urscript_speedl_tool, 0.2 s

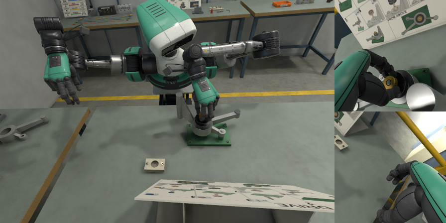R -346 331 464, 0 100 0, 19 0 -98, 62, tips 15 8 124, 24 85 126, 6 86 125, -10 40 66, -21 39 59. L 88 456 449, 1 100 0, -37 0 93, 20, tips 17 -31 124, 23 -64 125, 6 -69 125, -10 -40 63, -21 -39 57. Base. Camera 573, -6 69 72, 100 9 0

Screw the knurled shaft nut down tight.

speedl(in_tool([0.000, 0.000, 0.000, 0.00, 0.00, 0.00]), a=5) # right
rq_move(89) # right
set_thumb([0.000, 0.000, 0.000]) # right
set_index([0.000, 0.000, 0.000]) # right
set_middle([0.000, 0.000, 0.000]) # right
set_ring([0.000, 0.000, 0.000]) # right
set_little([0.000, 0.000, 0.000]) # right
speedl(in_tool([0.003, 0.001, 0.002, 0.01, -0.02, 2.08]), a=5) # left
rq_move(241) # left
set_thumb([-0.005, -0.018, -0.004]) # left
set_index([-0.002, 0.008, -0.002]) # left
set_middle([0.000, 0.000, 0.000]) # left
set_ring([0.000, 0.000, -0.005]) # left
set_little([0.000, -0.003, -0.005]) # left
set_base([0.000, 0.000, 0.00])
